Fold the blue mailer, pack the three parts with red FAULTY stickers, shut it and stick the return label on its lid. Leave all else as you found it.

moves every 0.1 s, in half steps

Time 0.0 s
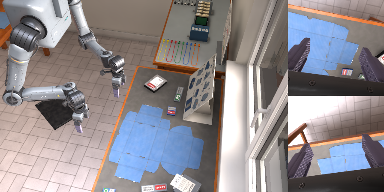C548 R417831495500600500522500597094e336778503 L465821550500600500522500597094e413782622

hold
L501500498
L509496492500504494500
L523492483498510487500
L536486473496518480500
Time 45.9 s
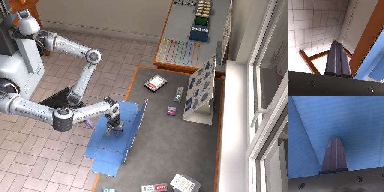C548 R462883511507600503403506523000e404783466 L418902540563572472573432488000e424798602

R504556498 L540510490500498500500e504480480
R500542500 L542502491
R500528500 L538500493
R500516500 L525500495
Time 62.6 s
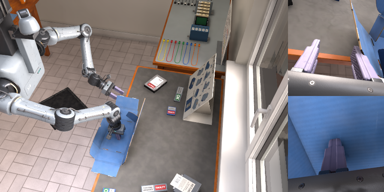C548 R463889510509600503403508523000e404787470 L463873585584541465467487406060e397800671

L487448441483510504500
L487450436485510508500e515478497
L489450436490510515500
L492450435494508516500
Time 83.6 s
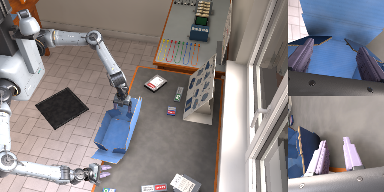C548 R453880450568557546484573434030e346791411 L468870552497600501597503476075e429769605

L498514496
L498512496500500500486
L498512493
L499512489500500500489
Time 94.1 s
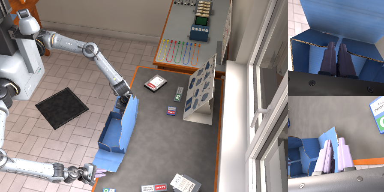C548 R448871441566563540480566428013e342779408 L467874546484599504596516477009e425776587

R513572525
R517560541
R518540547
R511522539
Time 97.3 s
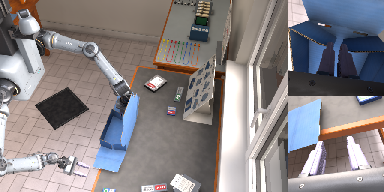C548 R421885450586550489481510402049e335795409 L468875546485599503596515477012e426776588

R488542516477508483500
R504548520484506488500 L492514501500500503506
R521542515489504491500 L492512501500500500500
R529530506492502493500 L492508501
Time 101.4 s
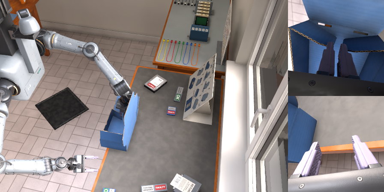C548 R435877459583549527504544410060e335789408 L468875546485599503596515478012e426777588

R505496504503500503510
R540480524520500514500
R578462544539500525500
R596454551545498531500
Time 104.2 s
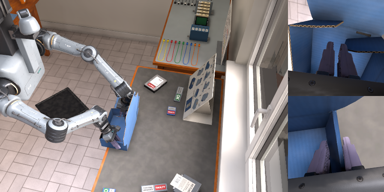C548 R465882491548584474479482404027e398786452 L467875547480598505596521479012e424779582

R493502481492502506490
R496502489495502503490
R497502495496500502490
R497502495496500502490
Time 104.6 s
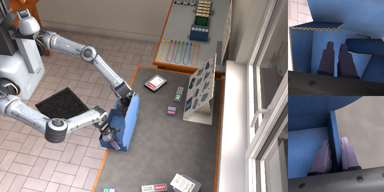C548 R465882489547584473479481404022e398786452 L467875546480598505596521479012e424779582

R497500497496500502490
R497500497496502502490
R497502497496502502490
R498502499
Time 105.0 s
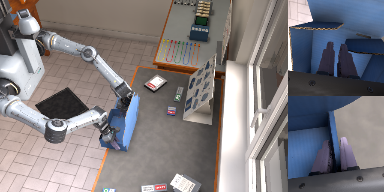C548 R464881489547584474479482404019e397785452 L467875546480598505596521479012e424779582

hold
R498502499
hold
hold
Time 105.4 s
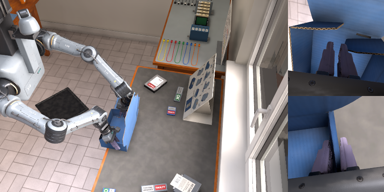C548 R464881489547584474479482404019e397786452 L467875546480598505596521479012e424779582

hold
hold
R501508496494500500508
R504516493 L496504502
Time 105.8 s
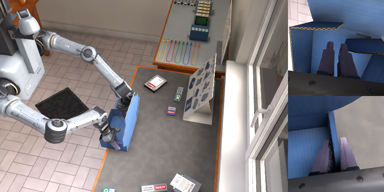C548 R465882489547584474479482404019e397786452 L467875546480598505596521479013e424779582

R502520494
R501524493493502502500 L497504500
R498526496496502502508
R497528497
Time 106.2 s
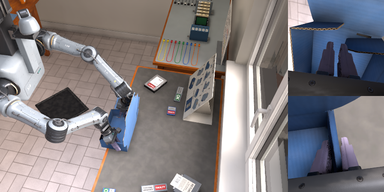C548 R465884488546584473479480404023e398787453 L467875546480598505596521479012e424779582

R497528497497500500508
R497532497
R497532497
R500534497497500495508
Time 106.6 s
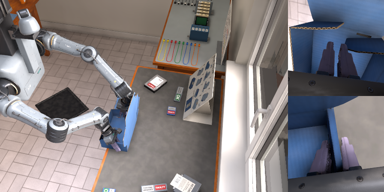C548 R465885488544586473479480404024e398787454 L467875546479598505596521479012e424779582

hold
R500530497495500490521
R500528497495500490500
hold
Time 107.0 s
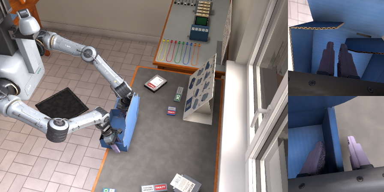C548 R465885488542587473480480404045e398788454 L467875546479598505596521479012e424779582

R503528497
hold
hold
hold
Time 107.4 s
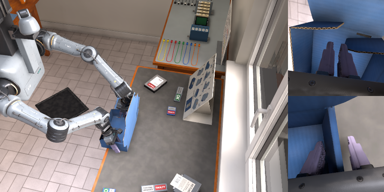C548 R465885488542587473480480404045e398788454 L467875546480598505596521479012e424779582

hold
R503526497498500487505
R503516497500500487500
R501504498502500486500
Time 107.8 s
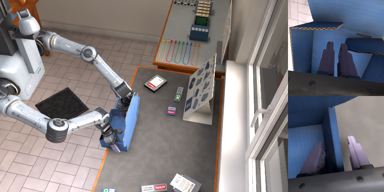C548 R465885489543587475480482404047e398787453 L467875546479598505596521479012e424779582

R503498500507502485500
R502494501512502486500
R500494500509500489500
hold
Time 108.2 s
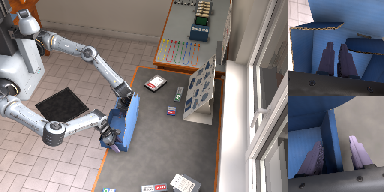C548 R465883489547586480479490403050e396787449 L467875546479598505596521479012e424779582

hold
hold
R502500494489498501495 L500500500
R503496490479498503485 L501496498
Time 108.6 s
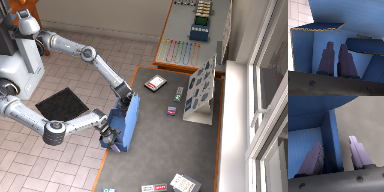C548 R465883488547585476480484403050e396786449 L467874546479598505595521479012e424779582

R504494493483500501500
hold
hold
R498500499500500500490
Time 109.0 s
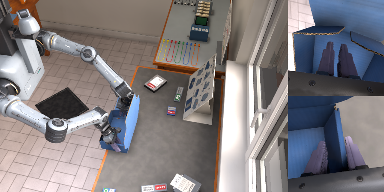C548 R466882487547584472479479404031e398786453 L467874546479598505595521479013e423779582

hold
R500500503499500502497
hold
R500500500500500500490
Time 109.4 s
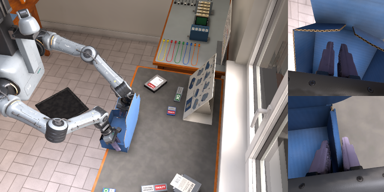C548 R466882488547584472479479404022e398786453 L467874546479598505596521479013e423779582

R500498500500500500490
R498498499497500500490 L500500500
R498500499497500500490
R500502497497500500490
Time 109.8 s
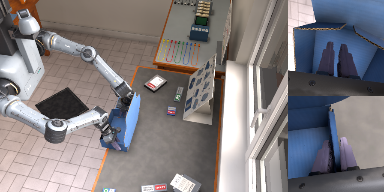C548 R466881488547584474480481404019e398786452 L467874546479598505596521479013e423779582

R500502497
hold
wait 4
L501502498
hold
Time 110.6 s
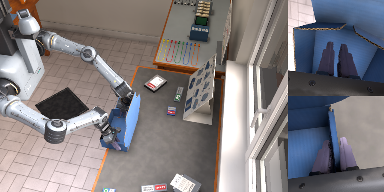C548 R466881488547584474480482404019e397786451 L467874546479598505596521479013e423779581

L500500500
hold
R500504497493500502508
R500510497e508500515
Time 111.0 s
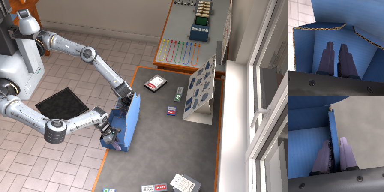C548 R466881488547584474480482404019e397786451 L467874546479598505595521479013e423779581

R497516497e508504518
R497518497e509508521
R497522497
R497526497496500502508
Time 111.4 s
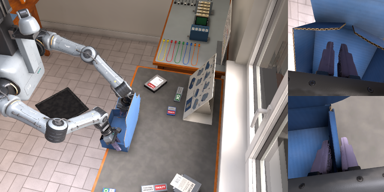C548 R466883488547584473480481404022e398786453 L468874546479598505596521479013e423779581

R496530499
R496530499497500500508
R497534500
R498536499
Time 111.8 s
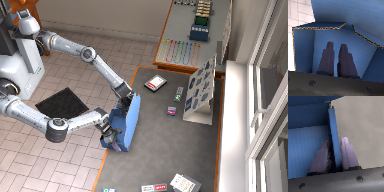C548 R466884488545585473480480404023e398787454 L467874545479598505596521479013e423779581

R498538499
R498538499
R500536500495500490522
hold
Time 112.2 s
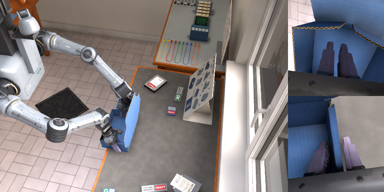C548 R465885488543586474480481404037e398787454 L468874545479598505596521479013e423779581

R501534498
hold
hold
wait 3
R503530497495502488505
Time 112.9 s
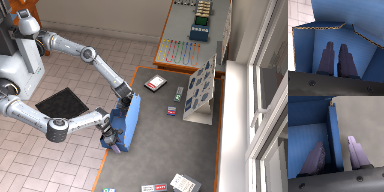C548 R465886488542587474481480404045e398787454 L468874545479598505596521479013e423779581

R503518500497502485500
R503504500502500483500
R502496501509502484500
R502494501512502486500
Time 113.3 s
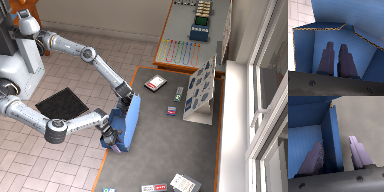C548 R466884488545587478480486403051e397786451 L468874546479598505596521479013e423779581

R502496501
R502498501501500493500
hold
R501502498
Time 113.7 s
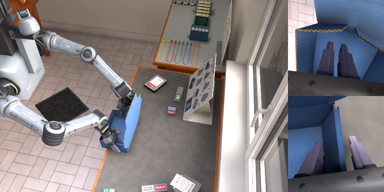C548 R466883489548586481479490403051e396786448 L467874546479598505596521479013e423779581

L500500500498500499540
L502482501498502490540
L507464504496502480540
L517464514495502478540
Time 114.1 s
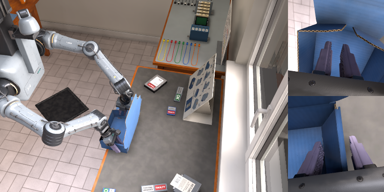C548 R466883488548585480479489403051e395786448 L468870546487599503597513478026e427774591

L520478523496502480540
L520494525495502485535
L518506528496502489500
L511516518
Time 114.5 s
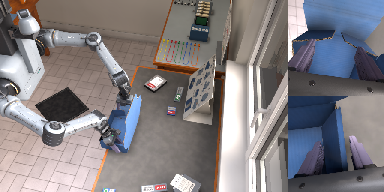C548 R466883489548585480479490403051e395786448 L472868552499600500597501476076e429770604

L503522505
L500518500
L500512500500500500496
L498508496
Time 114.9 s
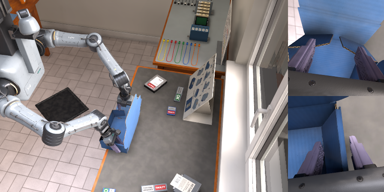C548 R466883489548585480479489403051e395786448 L473871553500600500597500476075e429772604

L495508490500500500491
L495508488
L495510488500500500491
L497508492
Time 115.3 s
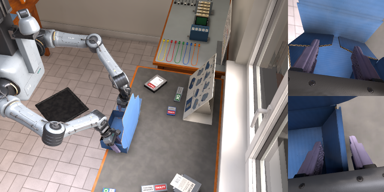C548 R466883488548585480479489403051e395786448 L473871550500600500597500476062e429773602

L497510495500500500496
hold
L498510499
hold
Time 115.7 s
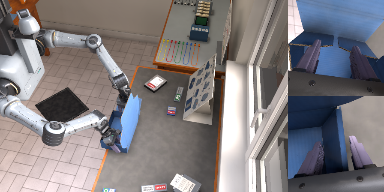C548 R466883489548585480479489403051e395786448 L473872550500600500597500476056e429773601

hold
R498500487489504501490
R498496477479506503475
R500494482483504504500
